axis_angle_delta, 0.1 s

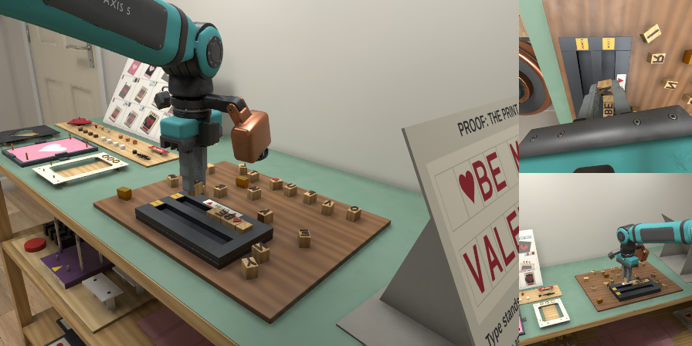R 728 -14 84, 0 1 -100, 99 -11 0, 23. Camera 192 -351 351, 86 34 -37, 38 -92 3

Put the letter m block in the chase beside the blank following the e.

position: -0.2 -2.4 -1.6; rotation: -0.06 0.00 -1.00 12.5; gripper: 0.0
